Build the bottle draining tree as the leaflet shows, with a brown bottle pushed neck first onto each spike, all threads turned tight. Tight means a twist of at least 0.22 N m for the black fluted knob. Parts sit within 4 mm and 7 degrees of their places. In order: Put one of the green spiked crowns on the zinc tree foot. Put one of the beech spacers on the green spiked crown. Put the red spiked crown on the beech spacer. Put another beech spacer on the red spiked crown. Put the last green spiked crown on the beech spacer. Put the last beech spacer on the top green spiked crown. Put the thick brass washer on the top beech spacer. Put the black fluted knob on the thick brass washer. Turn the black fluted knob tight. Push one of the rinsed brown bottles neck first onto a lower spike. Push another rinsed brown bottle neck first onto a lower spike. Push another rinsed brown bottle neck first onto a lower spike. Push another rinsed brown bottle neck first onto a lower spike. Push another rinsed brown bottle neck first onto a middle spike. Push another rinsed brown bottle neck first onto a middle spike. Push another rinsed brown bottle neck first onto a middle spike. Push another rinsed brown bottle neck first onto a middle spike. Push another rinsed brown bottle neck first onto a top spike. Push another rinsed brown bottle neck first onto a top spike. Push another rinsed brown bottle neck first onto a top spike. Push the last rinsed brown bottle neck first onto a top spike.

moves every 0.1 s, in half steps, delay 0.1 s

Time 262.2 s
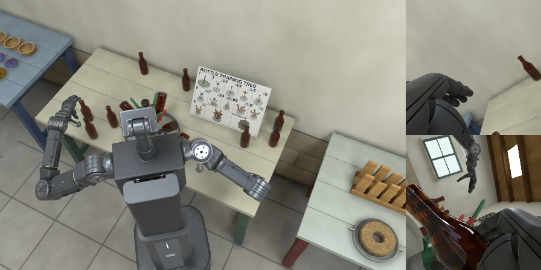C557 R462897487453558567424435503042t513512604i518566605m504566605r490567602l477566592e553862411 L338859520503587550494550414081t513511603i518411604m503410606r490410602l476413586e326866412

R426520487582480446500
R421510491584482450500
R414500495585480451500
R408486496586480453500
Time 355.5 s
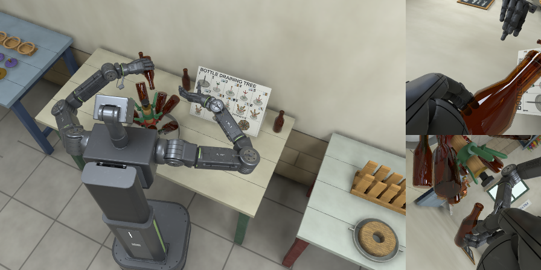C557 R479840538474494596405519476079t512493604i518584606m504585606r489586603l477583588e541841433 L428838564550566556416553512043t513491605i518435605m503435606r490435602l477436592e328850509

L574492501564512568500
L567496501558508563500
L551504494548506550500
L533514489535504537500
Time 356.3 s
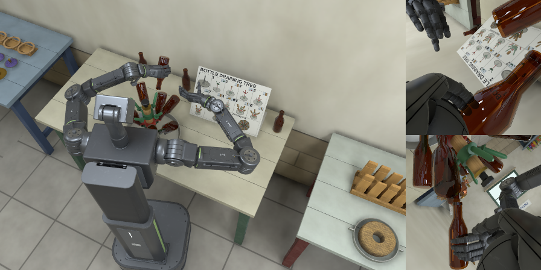C557 R479840538474494596405519476079t512493604i518584606m504585606r489586603l477583588e541841433 L443839564523549584406488533043t513491605i518435605m503435606r490435602l477436592e344838520

hold
hold
hold
hold
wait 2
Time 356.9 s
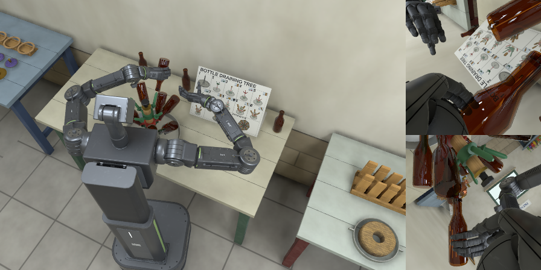C557 R479840538474494596405519476079t512493604i518584606m504585606r489586603l477583588e541841433 L443841563522549584406487533043t513491605i518436605m503435605r490434602l478436592e344838520

L496500498
hold
hold
L498498497
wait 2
L498502497503500501500
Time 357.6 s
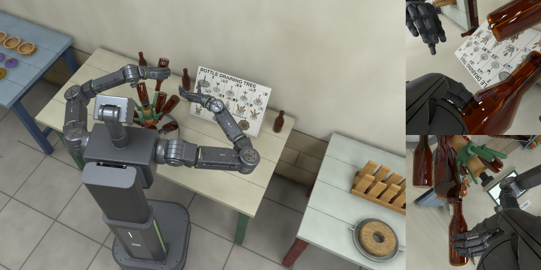C557 R479840538474494596405519476079t512493604i518584606m504585606r489586603l477583588e541841433 L443841563522549584406487532043t513491605i518436605m503435605r490434602l478436592e344838520

L495508496503502501500
L494512494506502501500
L494514494
L495514492503502501500t500462489i499517497l499501500
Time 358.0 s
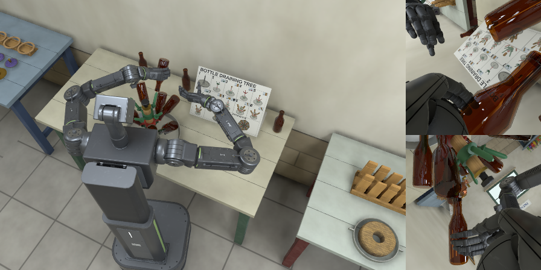C557 R479840538474494596405519476079t512493604i518584606m504585606r489586603l477583588e541841433 L442841563523548585407486533043t513491605i518436605m503435605r490434602l478436592e343839519

L495512492
L494512490
L494512490
L494514490
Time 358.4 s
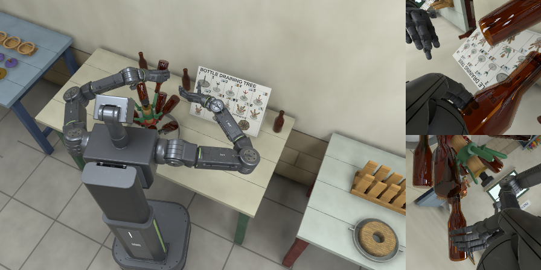C557 R479840538474494596405519476079t512493604i518584606m504585606r489586603l477583588e541841433 L442843562523547585407486533043t513491605i517435605m503435605r490435602l477436592e342840519

L494514490
hold
hold
hold
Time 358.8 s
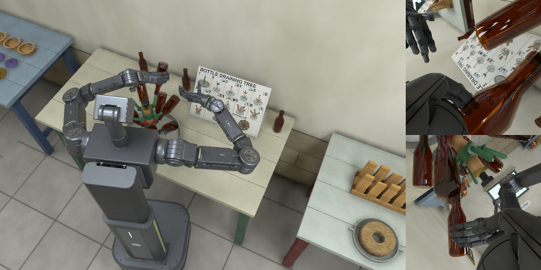C557 R479840538474494596405519476079t512493604i518584606m504585606r489586603l477583588e541841433 L441846560523547585407486533043t513491605i517436605m503435605r490435602l477436592e341841518

hold
L492518486
L486538474
L479556463
L477562460
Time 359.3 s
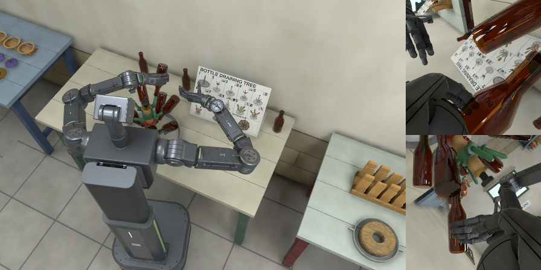C557 R479840538474494596405519476079t512493604i518584606m504585606r489586603l477583588e541841433 L440848559523547585407486533043t513491605i517436605m503435605r490435602l477436592e339843517

L479556466e473528479
L483542473e479518485
L489524483
hold
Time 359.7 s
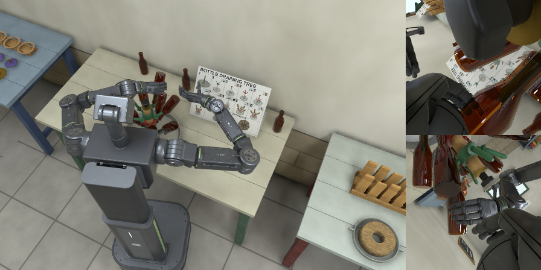C557 R479840537474494596405519476079t512493604i518584606m504585606r489586603l477583588e541841433 L437857554523547585407486533043t513491605i517436605m503435605r490435602l477436592e335848514

L498504497
hold
hold
Rt500496499i500505498m500504499r500504500l499505497 Lt499480497i500509499m500507498r501503500
L498500497t500499500i500500501m500501500r500501500l500501500
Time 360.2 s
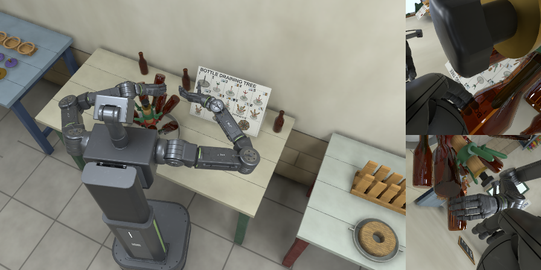C557 R479840538474494596405519476079t512493604i518585606m504586606r489586603l477583588e541841433 L437858553523547585407486534043t513491605i517436605m503435605r490435602l477436592e334849513

L497500495t500501500i500499500m500499500r500499500l500499500
Lt500501500i500498500m500499500r500498500l500498500
L497500495t500501500m500498500r500497500l500497500
L496498490t500502500i500497500m500497500r500497500l500496500
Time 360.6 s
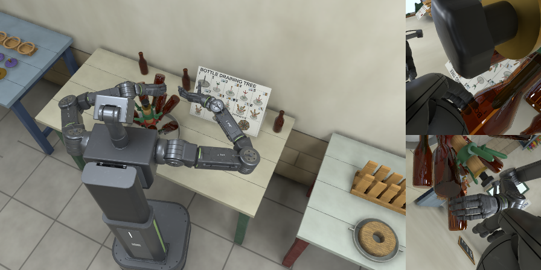C557 R479840538474494596405519476081t512490603i518586605m504589605r489590602l477585587e541841433 L436858552523547585407486534048t513494605i517433606m503433606r490433602l477435592e334849513

L493490478t500506499i500492499m500491499r500492500l500490500
L488482462t500510499i500486499m500486499r500487500l500487498
L482470445499500498500t500512500i500484500m500484500r500485500l500485496
L477462437498498497500t500512499i500486499m500485500r500486500l499488494
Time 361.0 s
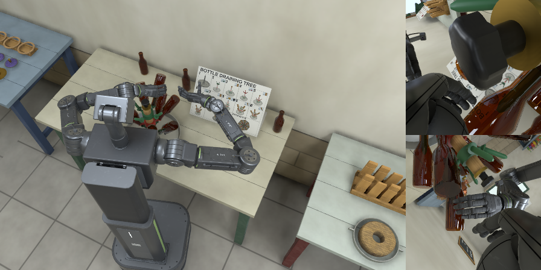C557 R479840537474494596405519476081t512490603i518586605m504589605r489590602l477585587e541841433 L435856549523547585407486534066t513501604i517423605m503422605r490423602l477422591e333849513

L465458449492492491500i500492499r500490500
L453456470482486483500l499494497
L432456500470478471500
L410454526461468461500
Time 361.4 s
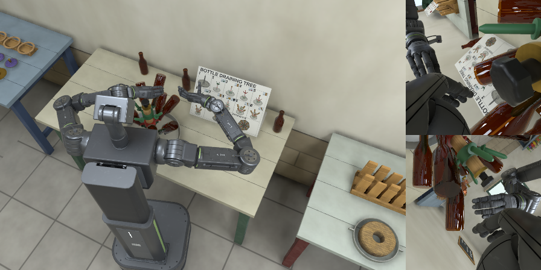C557 R479840537474493596405519476081t512490603i518586605m504589605r489590602l477585587e541841433 L430849541522551583405493530081t513511603i517412605m503410605r490410602l477414587e329847511

L388454544453458451500
L373458554451450444500
L360468555452442443500
L350482551457438447500
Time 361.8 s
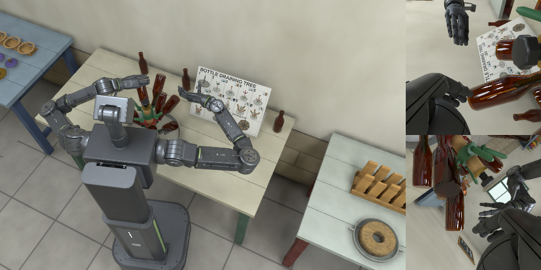C557 R479840537474493596405519476081t512490603i518586605m504589605r489590602l477585587e541841433 L411842548520566572403525504081t513511603i517411604m503410605r490410602l476412586e315846503

L344496541464440454500
L343506532469444463500
L355514520479452473500
L372518514484462482500
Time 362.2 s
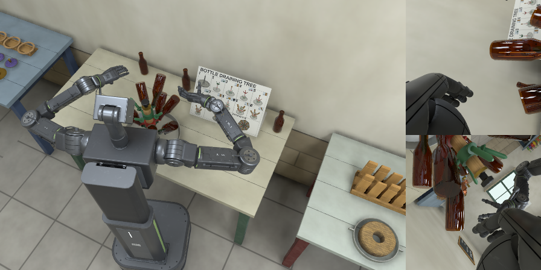C557 R479840537474493596405519476081t512490603i518586605m504589605r489590602l477585587e541841433 L386842555516576563418546466081t513511603i517411604m503410605r490410602l476412586e300842487

L402516509491472489500
L432512505494480494500
L461508501
hold
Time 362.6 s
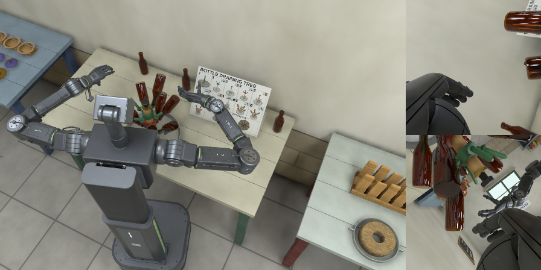C557 R478840537474493596405519476081t512490603i518586605m504589605r489590602l477585587e541841433 L370844556512578561428549451081t513511603i517411604m503410605r490410602l476412586e291834473

hold
hold
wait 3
L502502499
hold
